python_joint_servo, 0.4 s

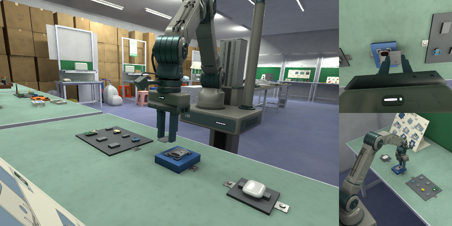R joints -18 41 4 86 -4 52 21, 605 201 69, 1 -1 -100, 4 -100 1, 31. Torso joints 466. Camera 954 540 240, -71 -67 -22, -69 72 3
arm.servo_j([-0.317, 0.724, 0.061, 1.505, -0.069, 0.911, 0.367])
arm.gripper.move(0.031)
torso.move(0.466)

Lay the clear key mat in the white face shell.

arm.servo_j([-0.377, 0.757, 0.067, 1.508, -0.068, 0.873, 0.421])
arm.gripper.move(0.028)
